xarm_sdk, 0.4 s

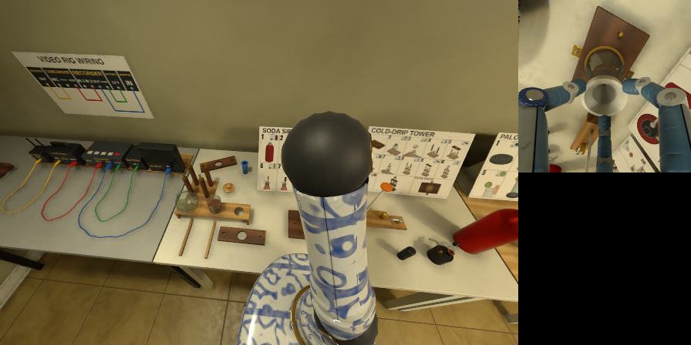R 384 -28 975, 1 0 -100, 100 -9 0, 50, tips 0 -33 146, 28 16 146, -29 17 146. Base. Camera 16 158 1601, 63 6 -77, 10 -100 0
arm.set_servo_cartesian([384.5, -28.2, 975.4, 179.7, -0.2, 84.8])
arm.set_gripper_position(298)
arm.move_thumb(0.0, -33.1, 146.0)
arm.move_index(27.9, 16.1, 146.0)
arm.move_middle(-29.0, 16.7, 146.1)
base.move(0.0, 0.0, 0.0)

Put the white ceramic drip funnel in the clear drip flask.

arm.set_servo_cartesian([386.2, -27.8, 959.2, 179.7, -0.1, 84.8])
arm.set_gripper_position(211)
arm.move_thumb(0.0, -16.3, 140.2)
arm.move_index(7.0, 4.3, 136.9)
arm.move_middle(-6.8, 4.1, 136.5)
base.move(0.3, 0.0, 0.0)
